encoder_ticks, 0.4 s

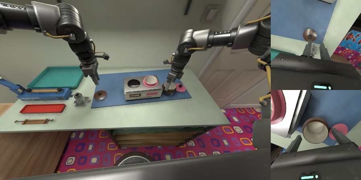R joints 115 32 -125 98 -67 18 -72, 550 -292 97, 0 0 -100, 70 -71 0, 104. L joints 124 20 -119 99 -69 28 -102, 534 178 186, 0 0 -100, -100 -3 0, 28. Torso joints 717. Camera 128 -7 540, 66 -6 -75, -9 -100 0
3358,2417,624,3160,1289,2253,1226,104,3455,2276,693,3178,1267,2372,890,28,717

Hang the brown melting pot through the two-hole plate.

3338,2417,623,3159,1301,2236,1227,104,3455,2276,693,3178,1267,2372,890,28,717
